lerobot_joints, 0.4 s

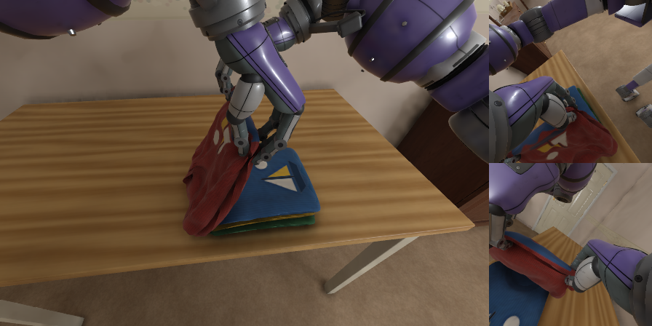R joints 122 36 -64 81 -59 73 135, 559 -32 208, 0 30 -95, -1 95 30, 5, tips 14 41 122, 16 62 125, 4 60 125, -12 55 122. L joints 142 22 -77 107 111 -84 -1, 398 -34 208, 0 30 -95, 0 95 30, 2, tips 15 -42 122, 26 -58 124, 4 -61 125, -13 -56 122. Torso joints 272. Base. Head -6 45. Camera 206 -9 376, 70 -7 -71, -11 -99 0
{"right_j1.pos": 121.9, "right_j2.pos": 35.6, "right_j3.pos": -63.8, "right_j4.pos": 81.4, "right_j5.pos": -59.0, "right_j6.pos": 73.5, "right_j7.pos": 135.2, "right_grip.pos": 5, "right_thumb_x.pos": 14.3, "right_thumb_y.pos": 41.2, "right_thumb_z.pos": 122.3, "right_index_x.pos": 16.0, "right_index_y.pos": 61.7, "right_index_z.pos": 125.0, "right_middle_x.pos": 3.6, "right_middle_y.pos": 60.3, "right_middle_z.pos": 125.4, "right_ring_x.pos": -12.4, "right_ring_y.pos": 55.1, "right_ring_z.pos": 122.0, "left_j1.pos": 142.2, "left_j2.pos": 22.2, "left_j3.pos": -77.3, "left_j4.pos": 106.5, "left_j5.pos": 110.9, "left_j6.pos": -83.7, "left_j7.pos": -1.3, "left_grip.pos": 2, "left_thumb_x.pos": 15.2, "left_thumb_y.pos": -42.2, "left_thumb_z.pos": 121.8, "left_index_x.pos": 25.5, "left_index_y.pos": -57.9, "left_index_z.pos": 124.4, "left_middle_x.pos": 4.1, "left_middle_y.pos": -61.2, "left_middle_z.pos": 125.2, "left_ring_x.pos": -13.1, "left_ring_y.pos": -55.8, "left_ring_z.pos": 121.8, "t1.pos": 272.2, "forward.pos": 0.0, "left.pos": 0.0, "turn_left.pos": 0.0, "pan.pos": -6.1, "tilt.pos": 45.0}

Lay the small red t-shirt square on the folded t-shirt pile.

{"right_j1.pos": 117.0, "right_j2.pos": 39.1, "right_j3.pos": -61.9, "right_j4.pos": 82.7, "right_j5.pos": -56.8, "right_j6.pos": 71.9, "right_j7.pos": 130.5, "right_grip.pos": 0, "right_thumb_x.pos": 20.8, "right_thumb_y.pos": 76.4, "right_thumb_z.pos": 101.5, "right_index_x.pos": 20.1, "right_index_y.pos": 37.1, "right_index_z.pos": 114.5, "right_middle_x.pos": 4.6, "right_middle_y.pos": 47.4, "right_middle_z.pos": 119.7, "right_ring_x.pos": -12.4, "right_ring_y.pos": 55.3, "right_ring_z.pos": 121.8, "left_j1.pos": 141.8, "left_j2.pos": 17.2, "left_j3.pos": -80.0, "left_j4.pos": 104.4, "left_j5.pos": 108.4, "left_j6.pos": -84.0, "left_j7.pos": 0.4, "left_grip.pos": 0, "left_thumb_x.pos": 20.6, "left_thumb_y.pos": -76.0, "left_thumb_z.pos": 101.8, "left_index_x.pos": 19.6, "left_index_y.pos": -37.1, "left_index_z.pos": 114.5, "left_middle_x.pos": 4.5, "left_middle_y.pos": -47.7, "left_middle_z.pos": 119.0, "left_ring_x.pos": -12.9, "left_ring_y.pos": -54.3, "left_ring_z.pos": 121.2, "t1.pos": 272.2, "forward.pos": 0.0, "left.pos": 0.2, "turn_left.pos": 0.0, "pan.pos": -6.0, "tilt.pos": 45.0}
